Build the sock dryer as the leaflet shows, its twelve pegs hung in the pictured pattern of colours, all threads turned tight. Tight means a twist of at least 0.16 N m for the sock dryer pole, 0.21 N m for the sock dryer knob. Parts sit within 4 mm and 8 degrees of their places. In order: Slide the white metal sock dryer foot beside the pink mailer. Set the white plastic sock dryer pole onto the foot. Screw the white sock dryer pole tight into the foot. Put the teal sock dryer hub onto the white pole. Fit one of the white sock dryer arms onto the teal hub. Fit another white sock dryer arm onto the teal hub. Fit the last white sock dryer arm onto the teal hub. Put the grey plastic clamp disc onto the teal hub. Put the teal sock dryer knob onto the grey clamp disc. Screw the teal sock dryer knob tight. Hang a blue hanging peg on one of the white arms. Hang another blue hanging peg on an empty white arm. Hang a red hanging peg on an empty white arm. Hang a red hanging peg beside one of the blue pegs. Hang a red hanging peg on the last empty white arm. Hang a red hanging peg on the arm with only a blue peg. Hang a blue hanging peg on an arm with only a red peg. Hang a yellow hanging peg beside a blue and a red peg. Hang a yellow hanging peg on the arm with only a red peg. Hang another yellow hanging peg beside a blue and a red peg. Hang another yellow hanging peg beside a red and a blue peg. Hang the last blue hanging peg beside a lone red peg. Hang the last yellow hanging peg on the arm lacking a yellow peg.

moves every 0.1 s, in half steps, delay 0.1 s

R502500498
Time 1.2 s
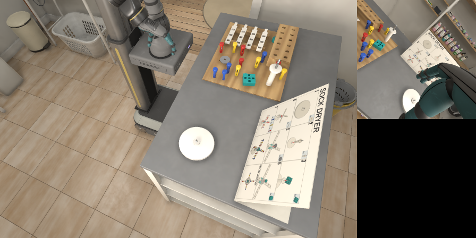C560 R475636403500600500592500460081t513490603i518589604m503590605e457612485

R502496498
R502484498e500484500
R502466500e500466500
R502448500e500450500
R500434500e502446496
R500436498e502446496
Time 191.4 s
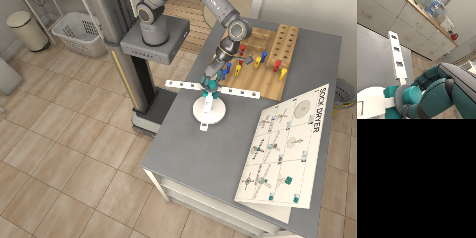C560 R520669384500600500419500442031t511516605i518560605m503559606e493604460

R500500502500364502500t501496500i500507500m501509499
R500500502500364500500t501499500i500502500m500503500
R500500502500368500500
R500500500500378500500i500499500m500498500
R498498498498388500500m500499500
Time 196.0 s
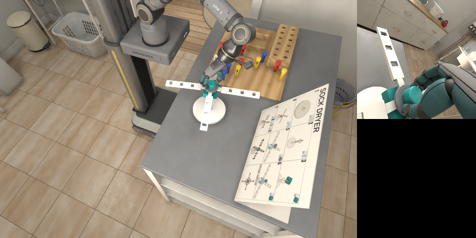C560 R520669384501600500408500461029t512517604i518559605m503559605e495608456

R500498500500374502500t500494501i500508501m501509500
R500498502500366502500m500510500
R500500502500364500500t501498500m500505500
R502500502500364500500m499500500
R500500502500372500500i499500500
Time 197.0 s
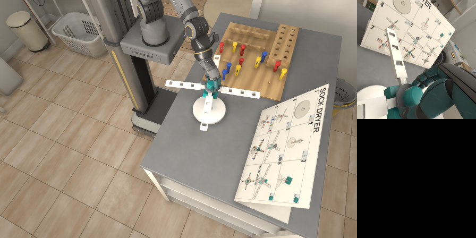C560 R520670385498600501551502414042t513512604i517567606m503567605e467590467

R503496494500388498500
R504496496502374496500t500505500i500495500m500495500
R504496496503366494500
R502496496503372494500i500494500m500495500
R500498496502394496500t500504500i500494500m500495500
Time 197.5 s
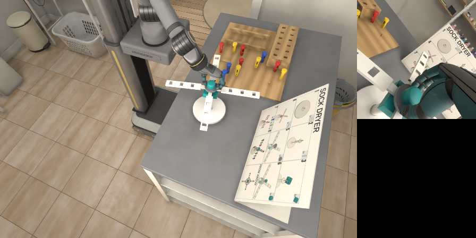C560 R520669385498600499598502480035t513515604i517563606m503563605e459595453

R498498498502424496500t500504500i500494500m500495500
R500500500502456498500t500504500i500494500m500495500
Rt500499500m500495500
Ri500498499m500495500
R500500500m500495500
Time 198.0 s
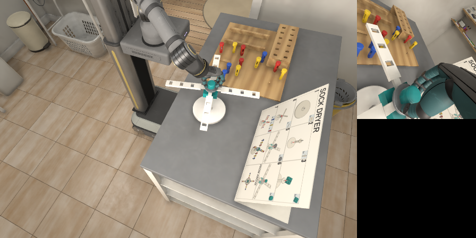C560 R520669385500600500597500523027t513517605i517557606m503556605e457603441

Rt500501500i500497499m500499500
R498500500500504500500t500507499i500494499m500499499
R498500500500520500500t500512498i500490498m501498498
R500498500500544500500t501515497i500488497m501496498
R500498500500578500500
R500498500500606500500m500496499
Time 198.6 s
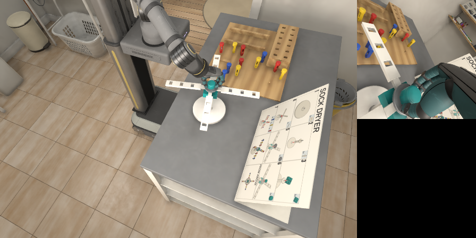C560 R520669385500600500599500515024t512519604i518556606m504554605e457602443

R500498500500626500500
R500500502500632500500t504513497i499490497
R500498502498624500500
R502498502498612498500
R504498502498602498500
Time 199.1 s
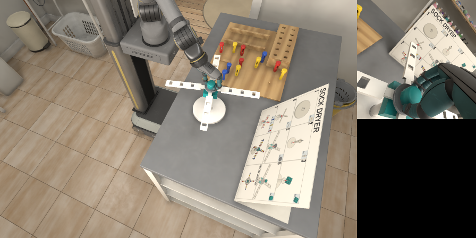C560 R520669384499600501578502437023t511519604i518556606m503554605e462592461

R504498502500598498500
R504498502500600500500
R506498501498606502500
R506496501498618502500t506512497i499489497
R506496501496628502500e567528476
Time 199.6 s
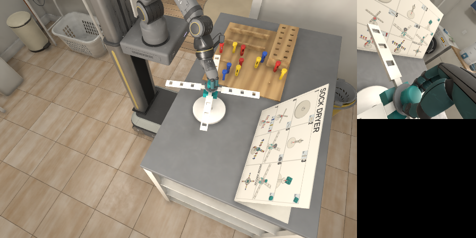C560 R519669384500600502516502401023t511519604i518556606m503554605e470591467

R506496501496634502500
R506496501498636502500
R508496501498638502500
R508498501500630502500
R508498501500610502500
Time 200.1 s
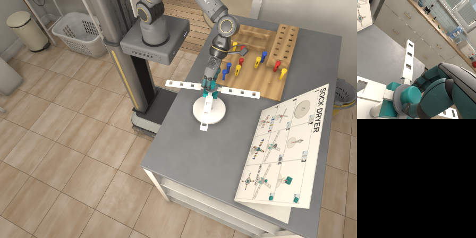C560 R519669385501600501430501428024t512519604i517556606m503554605e485599461

R508498501500580502500t504508499i500493499m500497499
Rt501501500i500498500m500499500
R506500499500510500500t500498500i500500499m500500499
R504500500500476500500t500497500i500500499m500500499
R504500500500444500500t500497500i500501499m500500499
